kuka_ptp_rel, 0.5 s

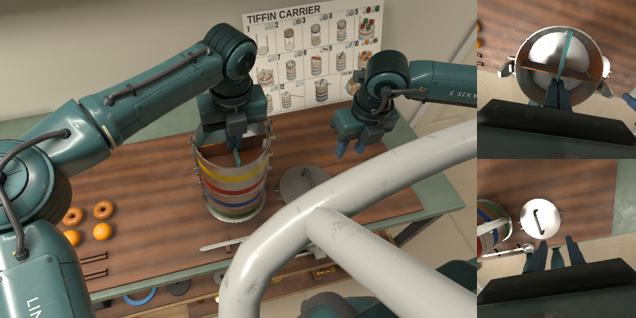R joints 105 59 -104 114 -83 86 60, 415 -254 194, 1 0 -100, -11 -99 0, 36. L joints 109 9 -99 79 109 -88 -119, 474 -11 263, 0 0 -100, -12 -99 0, 1. Torso joints 454. Base. Camera 129 99 748, 52 -18 -83, -35 -94 -2

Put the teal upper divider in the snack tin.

L: PTP_REL {A1 -2.16, A2 0.12, A3 -0.84, A4 1.01, A5 -1.90, A6 1.86, A7 0.69}
L: GRIP(0.2)
